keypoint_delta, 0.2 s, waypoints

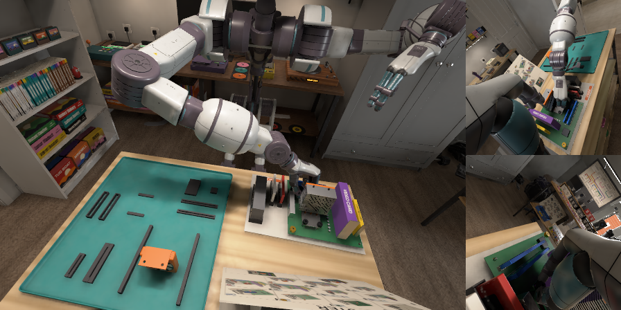R 307 635 503, 17 94 -29, 97 -11 21, 2, tips 20 41 153, 25 71 155, 9 56 78. L 517 309 656, 0 100 0, 75 0 66, 119, tips 21 12 152, 34 -127 155, 9 -129 155. Base. Camera 694, 4 67 74, 100 -7 0

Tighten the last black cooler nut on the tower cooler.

R500501500504499500495500498t505518494i502483493m500500500 L500500500499500499499500499t501500500i500498500m500499500 B500500500
